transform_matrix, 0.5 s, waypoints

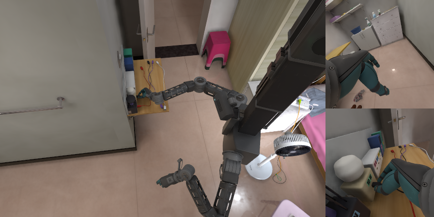R 795 -186 849, 71 21 -67, 27 -96 -1, 6, tips 16 32 124, 16 60 126, 7 45 63, -10 43 56. L 425 418 904, 18 -7 -98, -77 -63 -9, 50, tips 15 -1 124, 15 -89 125, 6 -43 75, -10 -40 66. Base. Camera 371 719 2357, 12 -48 -87, -96 -27 1
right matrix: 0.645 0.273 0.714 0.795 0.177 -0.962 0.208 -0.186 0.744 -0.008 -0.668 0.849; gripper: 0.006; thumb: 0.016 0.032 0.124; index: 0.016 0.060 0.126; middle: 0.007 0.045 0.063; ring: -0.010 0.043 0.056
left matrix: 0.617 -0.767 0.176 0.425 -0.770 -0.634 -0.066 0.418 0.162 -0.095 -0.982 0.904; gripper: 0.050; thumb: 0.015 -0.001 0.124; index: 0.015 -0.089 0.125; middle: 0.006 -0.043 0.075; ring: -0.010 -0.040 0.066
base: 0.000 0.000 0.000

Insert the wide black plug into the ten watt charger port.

right matrix: 0.644 0.277 0.713 0.779 0.180 -0.961 0.210 -0.193 0.744 -0.007 -0.668 0.870; gripper: 0.014; thumb: 0.016 0.026 0.124; index: 0.015 0.068 0.126; middle: 0.007 0.044 0.071; ring: -0.010 0.040 0.065
left matrix: 0.405 -0.896 0.180 0.478 -0.827 -0.444 -0.345 0.397 0.389 -0.009 -0.921 0.932; gripper: 0.021; thumb: 0.015 -0.022 0.124; index: 0.015 -0.071 0.125; middle: 0.006 -0.044 0.075; ring: -0.010 -0.040 0.067
